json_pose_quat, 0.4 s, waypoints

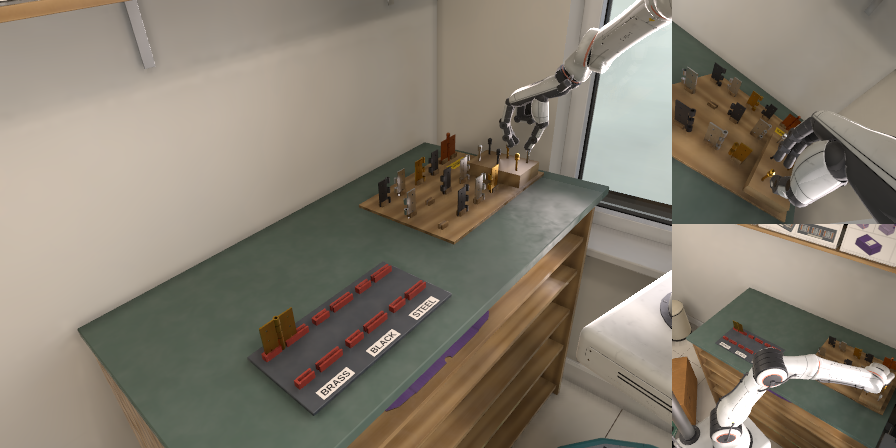R 684 -242 136, 7 1 -100, 97 22 7, 23, tips 22 44 177, 34 89 178, 9 89 178, -14 57 94, -30 55 85. Base. Camera -154 782 671, 76 -39 -51, -51 -85 -11
{"arm": {"position": [0.684, -0.242, 0.136], "rotation": [0.025, 0.622, 0.782, 0.027], "gripper": 0.023, "thumb": [0.022, 0.044, 0.177], "index": [0.034, 0.089, 0.178], "middle": [0.009, 0.089, 0.178], "ring": [-0.014, 0.057, 0.094], "little": [-0.030, 0.055, 0.085]}, "base": [0.000, 0.000, 0.000]}

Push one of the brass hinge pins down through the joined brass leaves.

{"arm": {"position": [0.685, -0.241, 0.130], "rotation": [0.029, 0.618, 0.785, 0.029], "gripper": 0.018, "thumb": [0.022, 0.049, 0.177], "index": [0.034, 0.084, 0.178], "middle": [0.009, 0.085, 0.178]}}
